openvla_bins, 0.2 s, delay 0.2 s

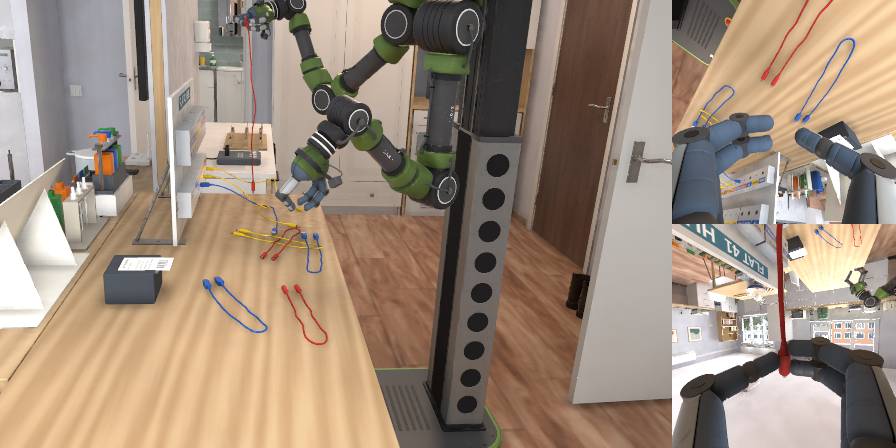R -285 -629 1938, -32 56 -76, 95 19 -26, 6, tips 0 -12 128, 12 11 130, -12 11 131. L -86 -34 1353, -29 81 52, -69 20 -69, 20, tips 0 19 130, 12 -18 131, -12 -18 130. Base. Camera 1429, 5 -95 -31

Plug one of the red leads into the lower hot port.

127 128 128 128 128 128 0 128 128 128 128 128 128 128 128 128 128 128 128 128 128 128 43 128 128 128 128 128 128 128 128 128 128 128 128
